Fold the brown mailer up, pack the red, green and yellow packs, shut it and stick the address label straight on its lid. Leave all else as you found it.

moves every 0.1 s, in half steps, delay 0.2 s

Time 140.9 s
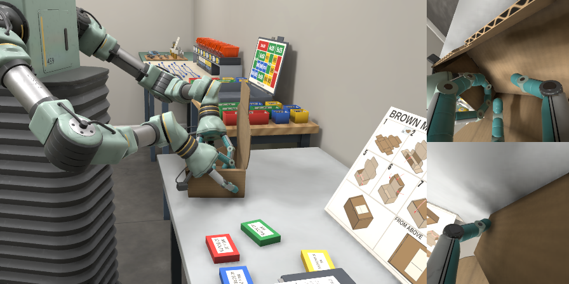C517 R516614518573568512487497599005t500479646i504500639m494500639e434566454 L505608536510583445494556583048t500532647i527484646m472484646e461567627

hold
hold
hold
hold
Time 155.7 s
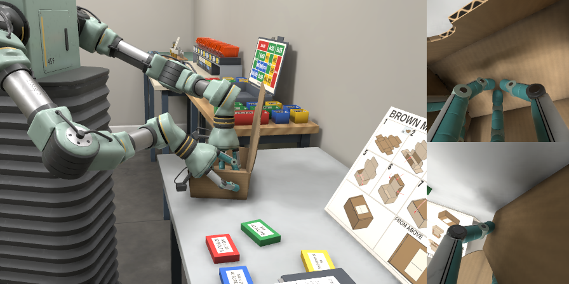C517 R518611513579561500507491599007t500486645i507506643m493507643e431571456 L511617539500599490495510599010t500512646i511493647m489493646e472554602

Rt500508496i497492497m501492498
R503510496499500494500t500507497i499493498m499493499
Rt500506498i500494499m497494500
Rt500505498i501495500m496494501
Rt500505498i503495500m495495501
Rt500504498i504496500m494496501
R503514494t500502499i505497501m493498502
R501520494i505498501
R501526494t500504498i503497501m495497501
R499532494501500494500t500503499i497497498m503496498
R499536494t500504498i495497497m505496497
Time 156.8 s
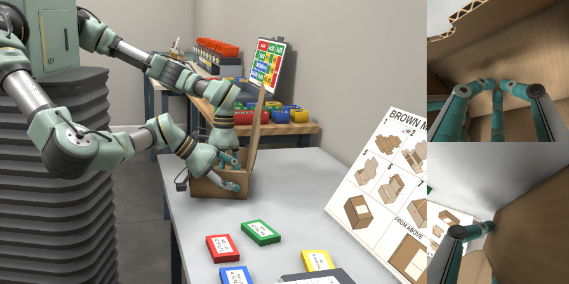C517 R518611513580561500507491599012t500486645i511507644m489508645e431571457 L511617539500599490495510599010t500512646i511493647m489493646e472554602

R499542494i495496497m505495497 Lt500516506
R497548494t500505498m505495497
R497552494501500492500i496496498m505495497
R497554494
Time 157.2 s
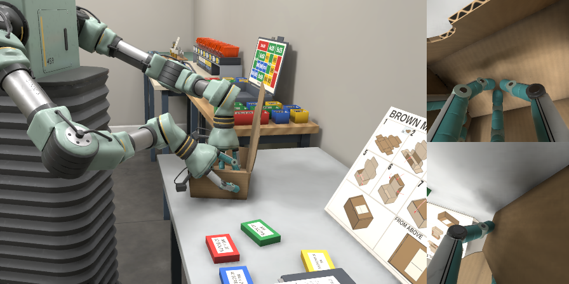C517 R518612513578562501507491599009t500486645i508507643m490508644e431571457 L511617539500599490495510599010t500512646i511493647m489493646e472554602

R497554494503502490500
Ri498496498m503496498
Rt500504499i498497499m502496499
Rt500503499i499497499m501496499
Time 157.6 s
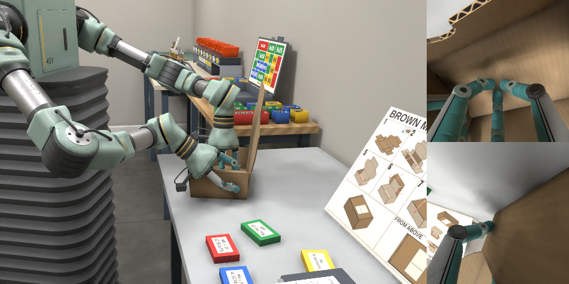C517 R518612513579562500506492599009t500486645i508507644m491508644e432571457 L511617539500599490495510599010t500512646i511493647m489493646e471554602

Rm501497499
Rt500502500i500498500m500497500
Rt500501500i501498500m499498500
Ri502499501m498498501
R497548494t500500499i503499501m497499501 L497504508502500502500t500525506i508496500m492496501
R497540494503502492500t500499500i504500501m496499501 L498476512504504499500t500537504i515492500m485492501
R497528494 L499450524506506497500t500547500i521488499m479488500
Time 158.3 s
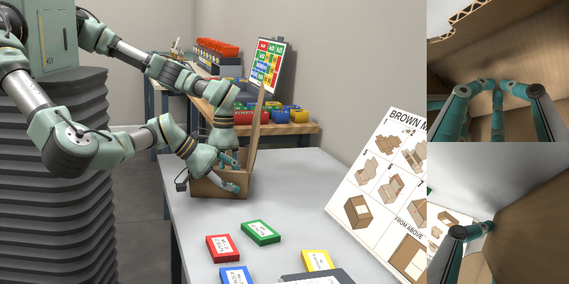C517 R518612513578562500506492599011t500485645i509507645m490508645e432571457 L510616539500599490496510599018t500517647i514492647m485491647e471554602

R497518496501500490500i502499500m498498500 L502432534505508495500t500548495i524486500m476486500
R499512496t500503499i497497499m502497499 L501418540507510495500t500517496i519489500m481489500
R499510496t500505498i495496497m504496497 L500414544507510495500t500495499
Ri495496497m505496497 L499420551509510495500t500484502
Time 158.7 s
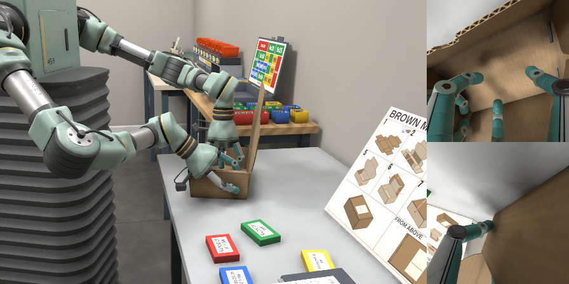C517 R518613513577564500507491599014t500484646i511507645m488508645e432571457 L511608543502600493499507600084t500565645i537479647m463479647e474549608

Ri496497498m504496498 L500430561508508497500t500488501
Ri497497499m502497499 L502440572508506499500
Ri498498499 L504448578508506499500
Rt500503499i499498499m500497499 L504460576506506501500t500499500
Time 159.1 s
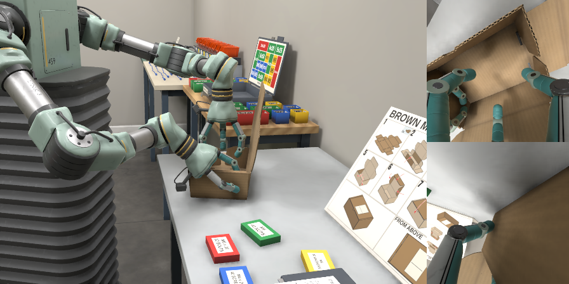C517 R518612513578562500506491599010t500485645i510507644m490508645e431571456 L511597552504600497504503600082t500550647i542476647m458476647e476541616

Rt500502500i500498500m499498500 L505476568
Ri501499500m498498500 L504490562
Rt500501500m498499501 L504498558502500502500
Ri501499501m497499501 L503500556
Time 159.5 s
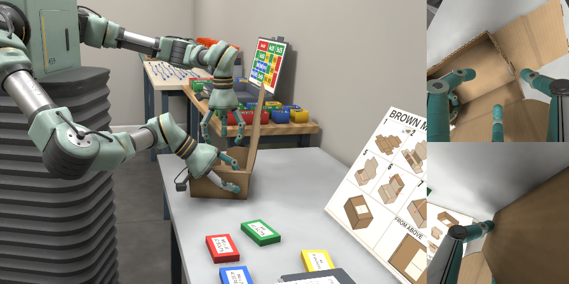C517 R518612513578562500507491599011t500485646i510507645m490508645e431571456 L512592564503600499507500600081t500549647i542476647m458476647e475538625

Ri502499501m497499501 L503502554500500502500
Rt500500499i502500501m497499501 L502508548500500502500e486516532
L501518538e487522524
L501522524500500502500
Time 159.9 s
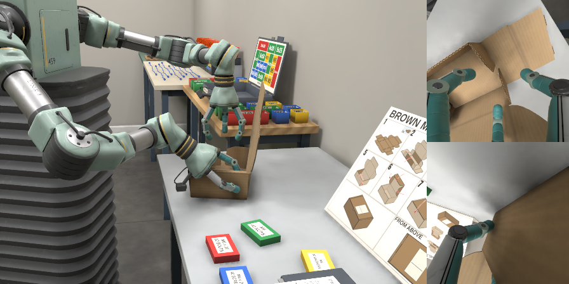C517 R518612513579562500507491599013t500484646i511507646m488508646e431571456 L512593572503600500507500600081t500549647i542476647m458476647e474538632

Rt500500501 L500516514
Rt500502500i499499499m500498499
Rm501498499
hold
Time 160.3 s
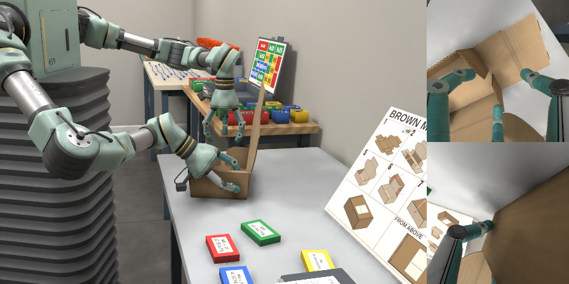C517 R518612513579562500506491599014t500484646i512508646m488508646e431571456 L512596576502600500507500600081t500549647i542476647m458476647e472540634

Ri500499500m500499500 L500498498
Rm499499500
Rt500501500
Ri501500500
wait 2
L500508498
Rm499499501 L500516498
L497522496
Rt500500499 L498518498
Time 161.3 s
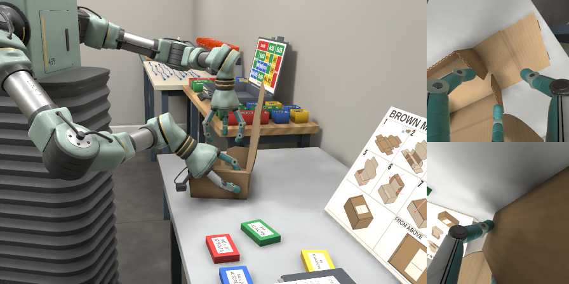C517 R518612513579562500507492599015t500484647i512508646m488509646e431571456 L512597576502600500507500600081t500549647i542476647m458476647e472541634

Rm499499500 L498514498
L500512498
hold
Rt500502500i499499500m500498499
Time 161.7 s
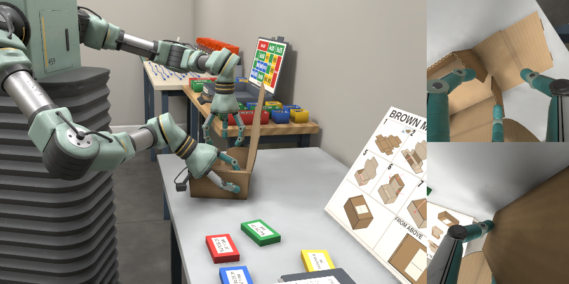C517 R518612513579562500507491599015t500484646i513508646m487509646e431571456 L512599576502600499507501600081t500549647i541476646m458476647e472543633

Rt500503499i497498499m502497498 L498510500m499500500
Li502499501
Ri498498499m501498499
Rt500501500i500499500m500499500 Lm498499500
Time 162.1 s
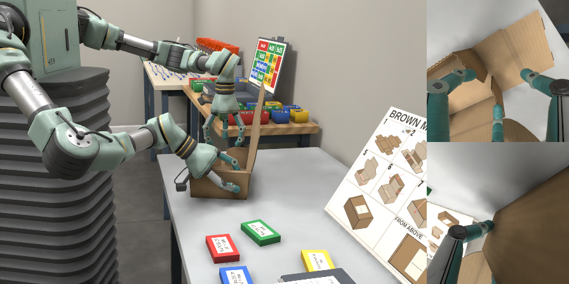C517 R518612513579562500507491599013t500485646i511507646m488508645e431571456 L513599575502600499507501600080t500549647i541476646m459476646e472543633

Li503499501
Ri501500500m499499500
R497514496t500501500
R499508496m499499501 Li504499501
R499500496
R499494496 Lm497499501
R499488496m499499500 Li505499501m497498501
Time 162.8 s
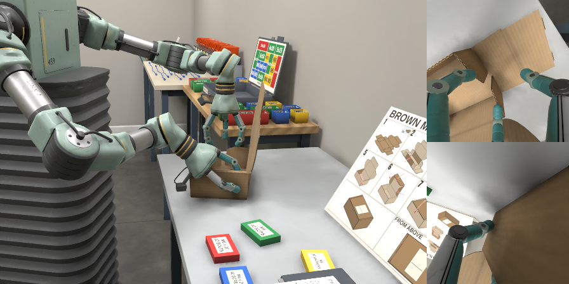C517 R518612513579562500507492599015t500485647i512508646m487509646e431571456 L513599575502600499507501600080t500549647i541476646m459476646e472543633

R499488496
Ri500499500 Lm496498501
Rt500500499
Li505499501m495499501
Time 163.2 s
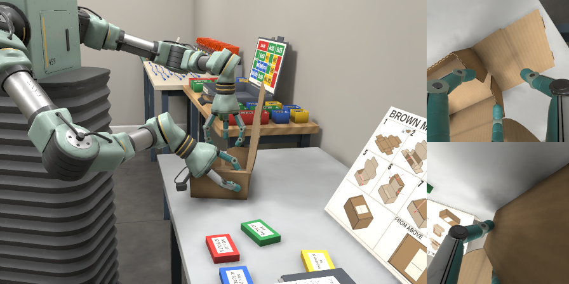C517 R519611513580560500507492599016t500485647i513509646m487510647e431572456 L513599575502600498507501600080t500549647i542476646m459476646e472543634

R498496498500500498500
hold
Rt500501500i498498499m500498499
Rt500502500i497498499m501497499
Ri497497499m502497499 Lt500496500i499502501m502502500
Rm501497499 L494510501t500495500i496502500m504503500
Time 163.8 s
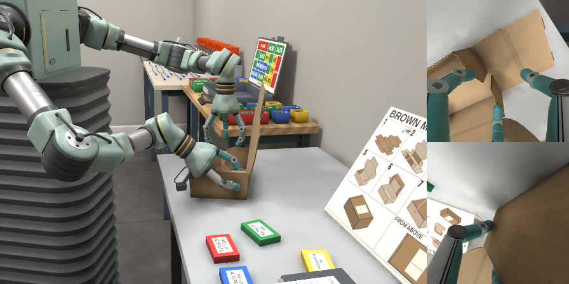C517 R519610513581559500507492599015t500485646i513508646m487509646e430572456 L513599575502600499506501600081t500549647i542476646m458475647e471543634

Ri499498499 L494510499503502504500t500495500i496502500
L492510497t500499500i498501500m502500500
Ri500499500m500498500 L492510497503500506500t500494499i491505499m509504499
Rt500501500m499498500 L494510497t500487497i484509497m516508497
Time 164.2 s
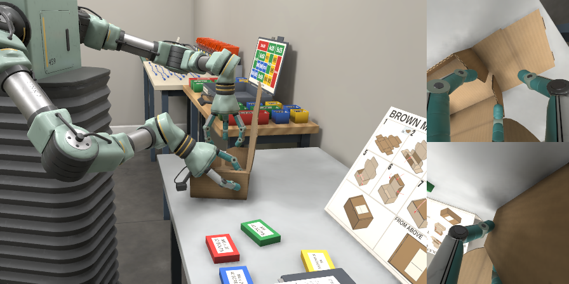C517 R519610513581559499507492599014t500485646i513508646m488509646e430572456 L513599575501600499507501600074t500544647i539478646m460478646e472543633

Rt500501500 L494510497503500506500t500485497i482510496m519510496
Rt500500499i500499500 Lt500504501i505497502m498498502
R498498498t500500499 Li511494503
Li513492503m487492504
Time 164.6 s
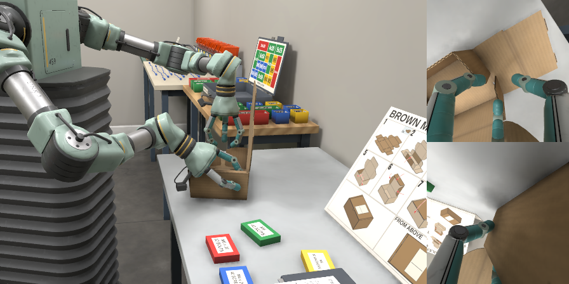C517 R519610513581559499507492599015t500485646i513508647m487509646e430572456 L512601574498600499507501600044t500533645i525486644m475485643e472543632

Rt500501500m500499500 L496500501502500500500m487493502
Lm486493502
Rm499500500 Li501499500m486494502
Rm500499500 Lm486494502
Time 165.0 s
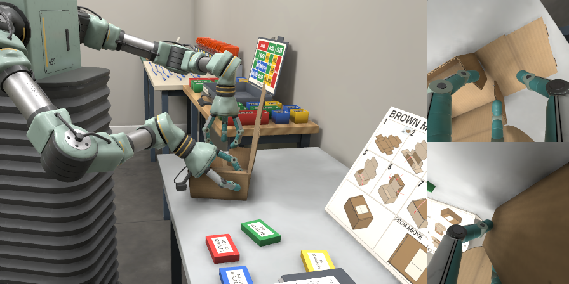C517 R518610513581559499507492599016t500483647i513508647m487508647e430572456 L512600574499600500507500600066t500543647i537479647m468480645e472543632

Lm486495502
Lm486495502
hold
Lm486496502
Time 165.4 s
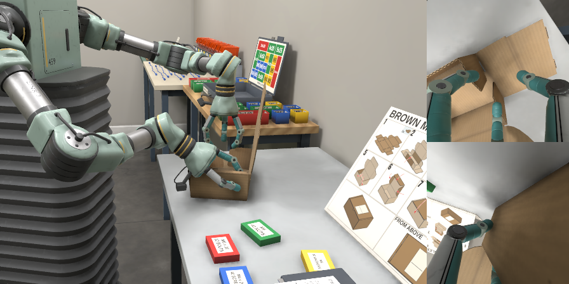C517 R518610513581559499507492599017t500482647i513508647m486508647e430572456 L512600574499600500507500600069t500543647i537479647m465478646e472543632

hold
hold
Li501499500m487497502
Lt500497500i498501500m493500502
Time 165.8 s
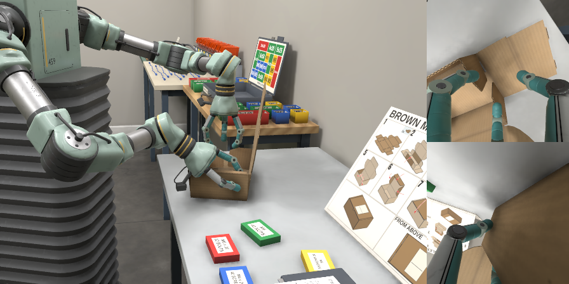C517 R518610513581559499507492599017t500482647i513508647m486508647e430572456 L512600574499600499508501600070t500543647i537479647m463477646e472543632

R498498500500502498500 L500496502t500489500i491505500m506506501
R500498498 L500486502t500488500i490506500m509507500
R499498496500504500500 L507480493501500492500t500488500i489506500m511507500
R499498494500504500500 L518478482499502478500t500494500i495503500m510505499
L527480474499504466500t500495500i495503500m506503500
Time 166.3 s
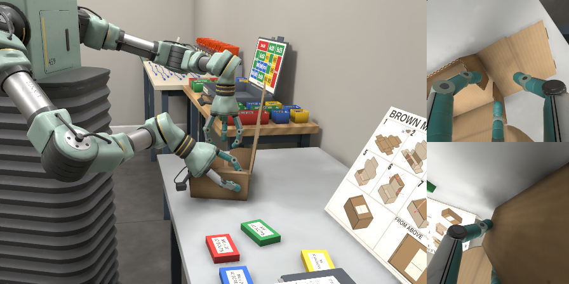C517 R519610513581559498508492599017t500482647i513509647m487508647e430572456 L512599574499600500507500600049t500531647i528484647m470483647e472542632

R499498494500504498500 L532484469499504460500t500497499i497502499m503501499
R499498494500504498500 L534488469498504458500t500493498i491505497m508504497
L532492469498504456500t500499500i499501500m501501500
L531506476498502456500t500501501
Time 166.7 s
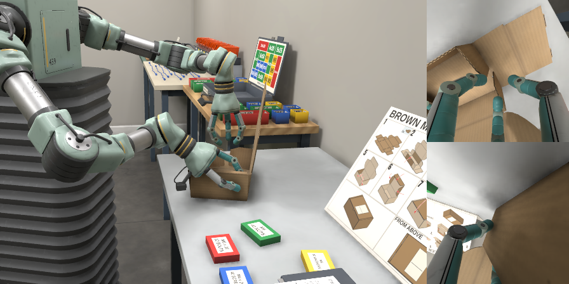C517 R519610512581559497510492599016t500483647i513509647m487509647e430573457 L517597571516599500509499600038t500526646i524486646m476486646e472543632

L528520482498502456500t500503501
L519532489499500466500
L509534495499500478500
L504534497498500488500
